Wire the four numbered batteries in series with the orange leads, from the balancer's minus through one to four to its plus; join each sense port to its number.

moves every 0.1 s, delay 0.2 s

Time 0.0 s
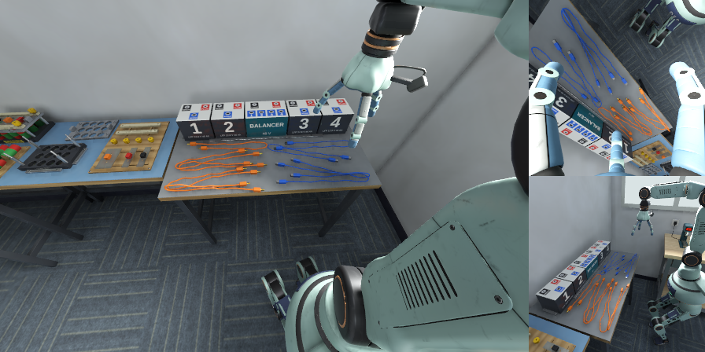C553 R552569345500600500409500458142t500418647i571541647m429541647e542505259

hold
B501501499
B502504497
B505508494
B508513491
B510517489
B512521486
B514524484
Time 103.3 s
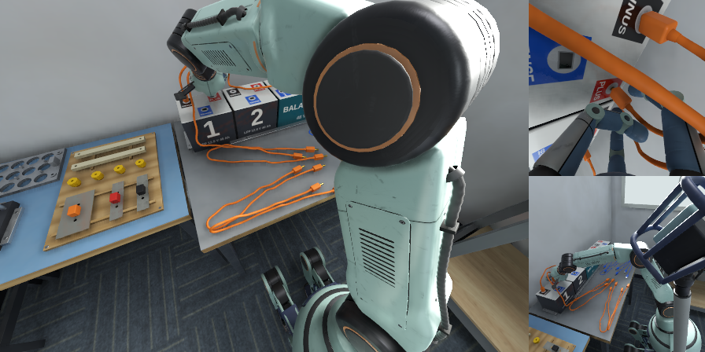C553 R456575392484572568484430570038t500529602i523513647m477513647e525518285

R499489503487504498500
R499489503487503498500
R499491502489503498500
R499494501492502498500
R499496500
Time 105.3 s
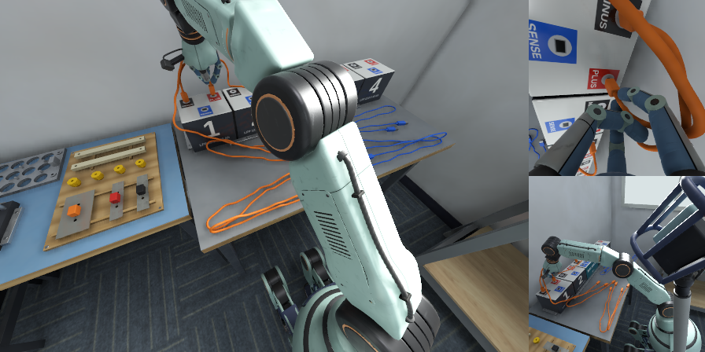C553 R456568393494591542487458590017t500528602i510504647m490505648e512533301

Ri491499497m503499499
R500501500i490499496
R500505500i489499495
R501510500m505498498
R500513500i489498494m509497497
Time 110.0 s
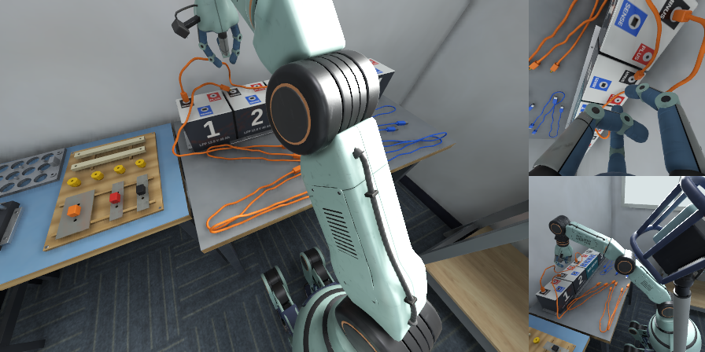C553 R476550378502597522463480591031t500529602i518510647m482511647e517531300

R531528483483484487500
R530529484483484487500
R529530485483485487500
R527531486484485487500
R526533486484484487500
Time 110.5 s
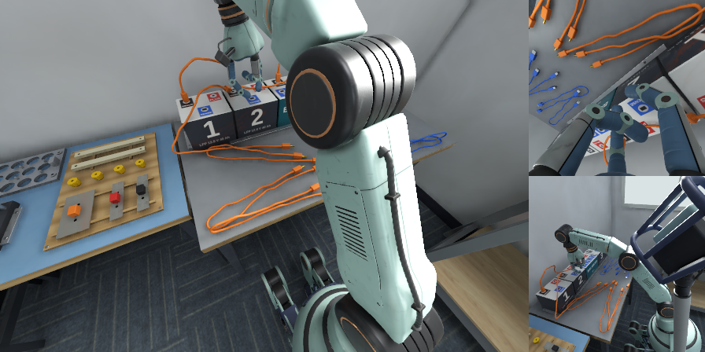C553 R494564368524597496437519576031t500529602i518510647m482511647e522527299

R526534486484484487500
R525535487483484487500
R523535488484485487500
R521537489485486488500
R517532491491491493500
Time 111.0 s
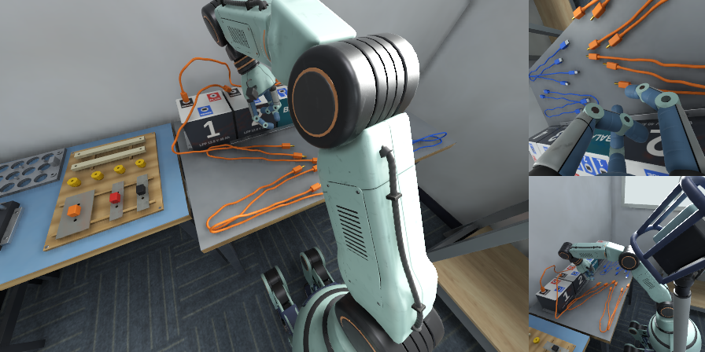C553 R509582360550584478428554543031t500529602i518511647m482511647e523526298

R513525494
R507512497
hold
hold
hold
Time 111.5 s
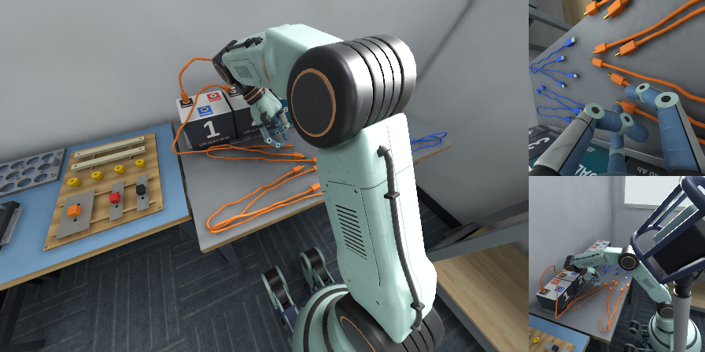C553 R517595356560576476429565529031t500529602i518511647m482511647e523527299

R505503497500499500500
R510507495500498500500
R515511493500497500500
R517513492500496501500
R517516492500496501500
R515517493500497500500
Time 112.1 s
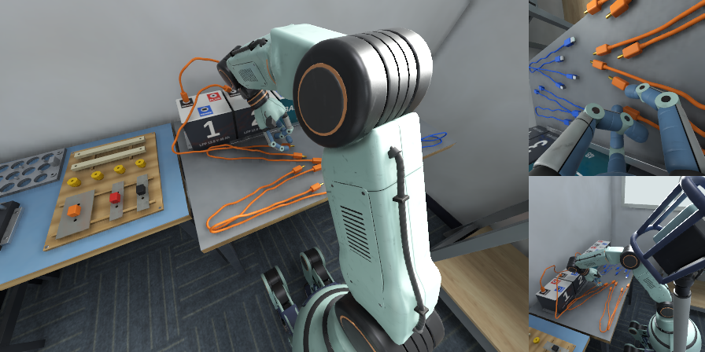C553 R521598355561576477429565527031t500529602i518511647m482511647e525524297

R510515496
R505512498
R502507499
hold
hold
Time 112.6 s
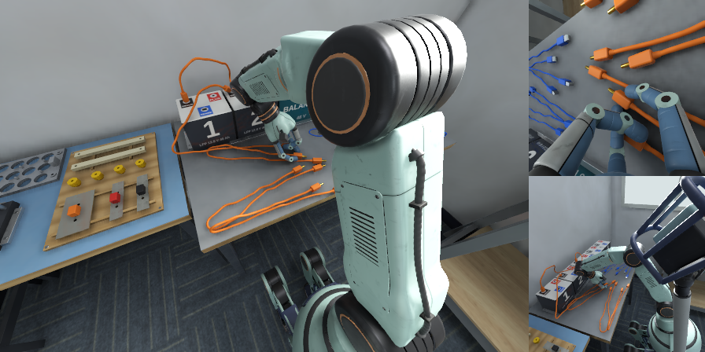C553 R527605352561577480427564524031t500528602i518510647m482511647e527522295

R502500500
R501498500
R501498500
hold
R500502500
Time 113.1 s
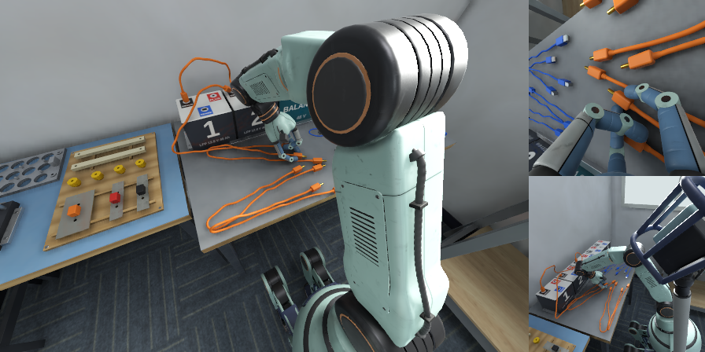C553 R527605352561577480427564524031t500529602i518510646m482511647e527522294

R500504500
hold
hold
hold
hold
R501499500
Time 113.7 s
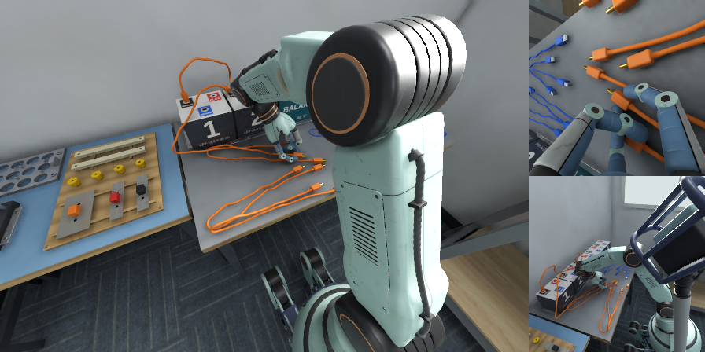C553 R527606352561577480427564524030t500529602i518509646m482511647e527522295

R501496500
hold
hold
R500502500
R500503500
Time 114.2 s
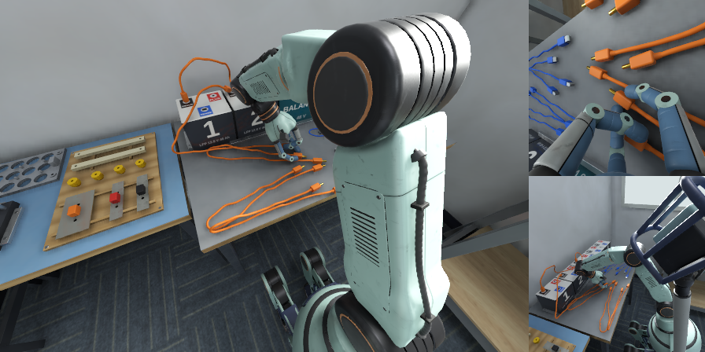C553 R527605352561577480427564524031t500529602i518510647m482511647e528522294

hold
R500501500
R500501500
hold
Ri491495500m508495500
Ri488494499m512493499
Ri487494498m512493498
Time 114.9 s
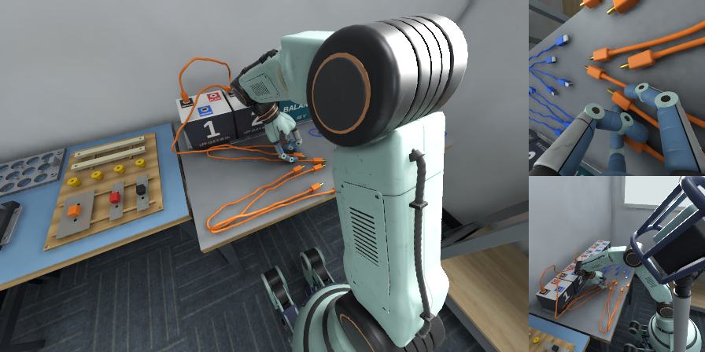C553 R527606352561577480427564524031t500529602i518509646m482511647e527522295

Ri485494495m514492495
Ri482495493m517493493
Rm517495493
Ri484498493m518497493
Rm518498493
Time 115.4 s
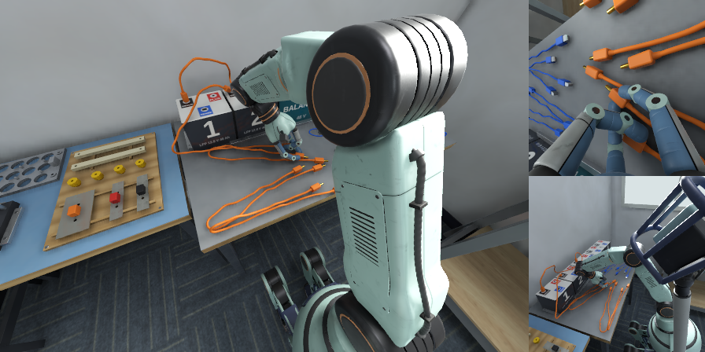C553 R527606352561577480427564524022t500528602i513504648m486504648e527522295

hold
hold
hold
R501498505
R502497510
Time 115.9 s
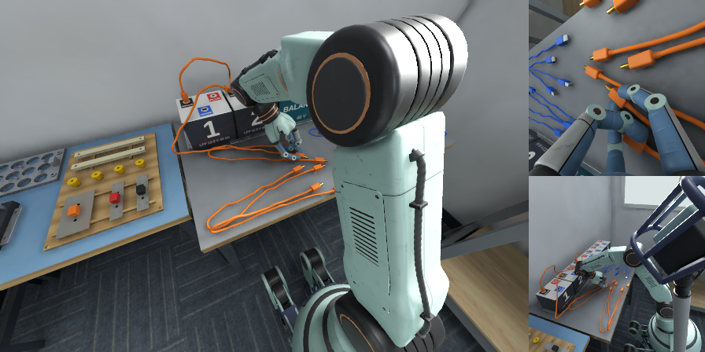C553 R527606352561577480427564524021t500529602i512503648m486503649e527522295

R501500509
R500503505
hold
hold
hold
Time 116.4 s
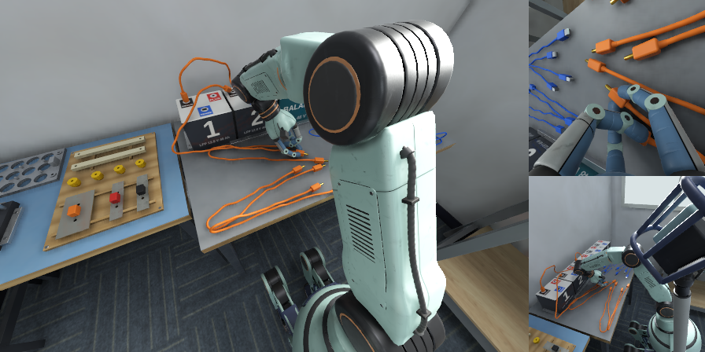C553 R528606355561577480427564524021t500529602i512503648m486503649e527524297

hold
Ri504504500m497503500
Ri509505499m489506500
Ri509505499m491505499
Ri510505498m489506499
Ri505505500m498503499
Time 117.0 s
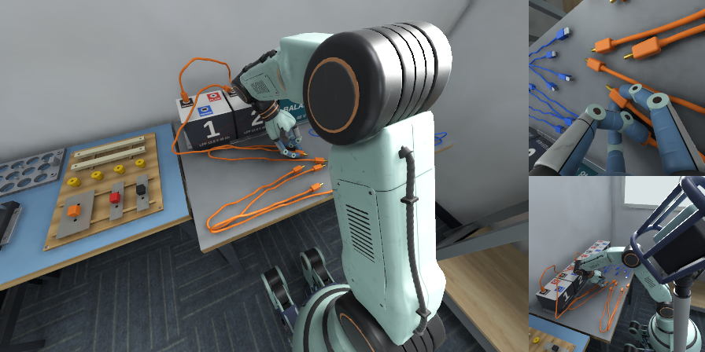C553 R528606355561577480427564524024t500529602i514504648m484505649e527524297

Ri501504500m501503499
Rm504502499
Rm504501499
Rm505502499
Rm505502499
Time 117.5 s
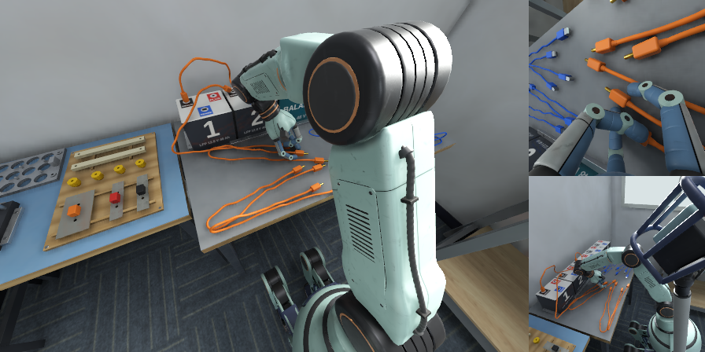C553 R528606355561577480427564524037t500529602i522512647m477511647e527524297

hold
hold
Rm499500500
R500500499m497500501
R500500494m494499502
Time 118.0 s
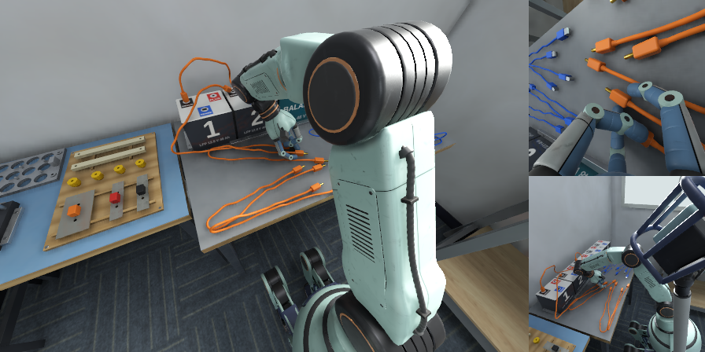C553 R528606355561577480427564524034t500529602i522512647m482512646e527524297

R499500491
R499501494m499500500
R500503499m502501499
R500503501m505502498
Rm506503498
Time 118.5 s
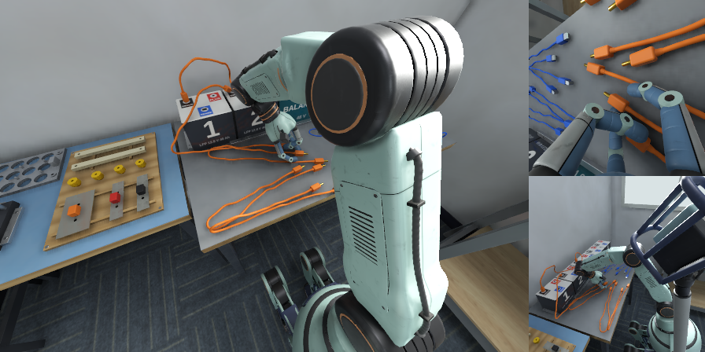C553 R528606353561577480427564524037t500529602i522512647m476511648e527522295

Rm507505498
Rm506506499
Rm503506501
Rm498504503
Rm494502504
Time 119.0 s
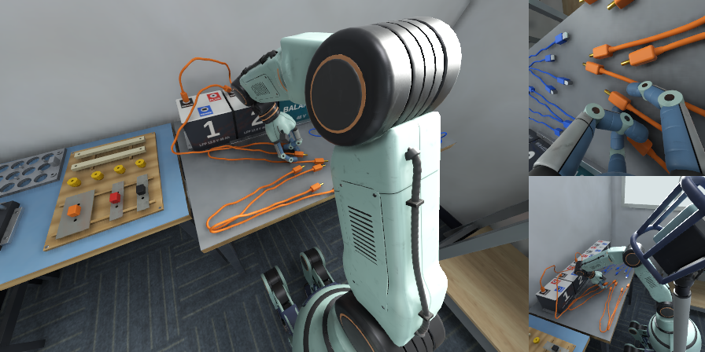C553 R528606353561577480427564524034t500529602i522511647m482512645e527523295

Rm489501504
R500501500m486500504
R501497500m484500503
R501494500m487502501
R500495502m498502498
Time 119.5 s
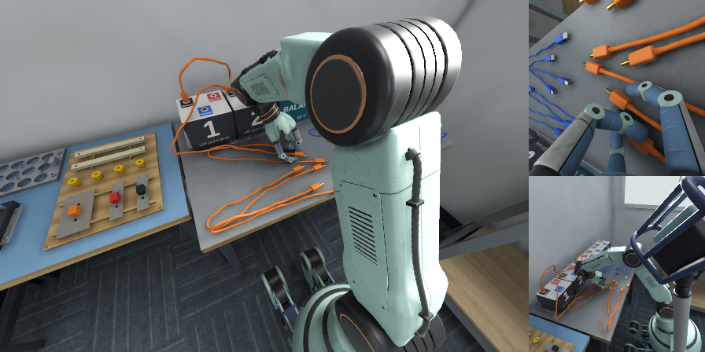C553 R528606353561577480427564524036t500528602i522511647m478510648e527523295

R500498503m508501497
R500503502m510500497
R500507500m508500498
R500506500i500501500m505500499
hold
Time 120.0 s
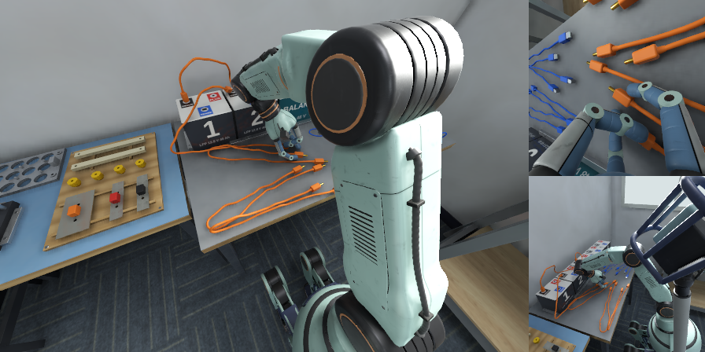C553 R528605354561577480427564524039t500529602i522512647m474513647e527523295

Rm503500500
Ri499502500
R500500500m503501501
R500498500i499503500m502502501
R500496500m500502501
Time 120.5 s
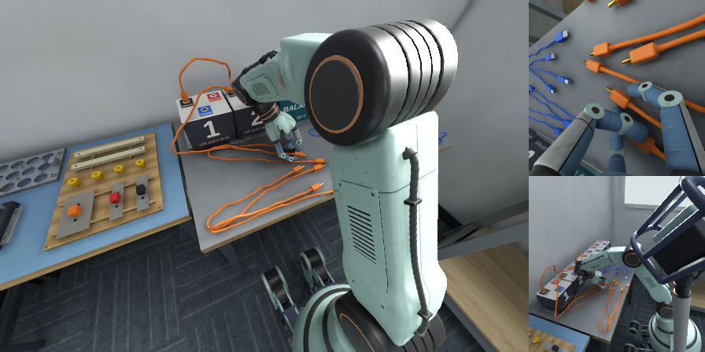C553 R528606354561577480427564524035t500529602i522512646m479512646e527523296

R500496500i500501500m499501500
Ri501499500m498499499
R500501500
hold
Ri500499500
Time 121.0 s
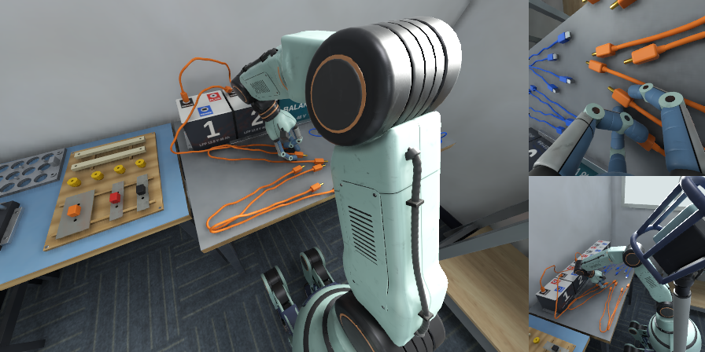C553 R528605354561577480427564524036t500529602i521514646m480513647e527523295

hold
R500501500
R500502500
hold
R500501500
hold
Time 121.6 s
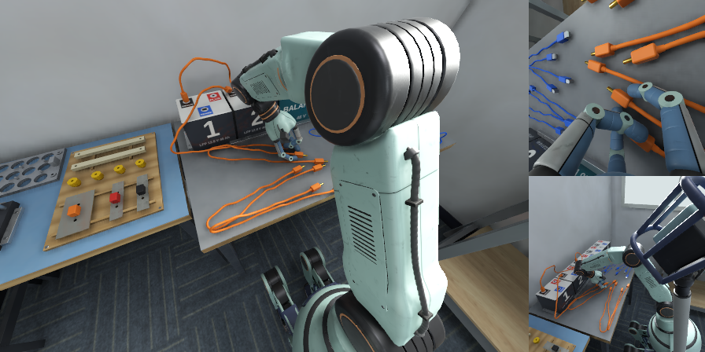C553 R528606354561577480427564524036t500528602i521512646m479512646e527523296

hold
Ri497498500m503498500
Ri489494500m510494500
Ri489494500m511494500
Ri488493498m512493498
Ri487492496m513493497
Ri485492495m515494496
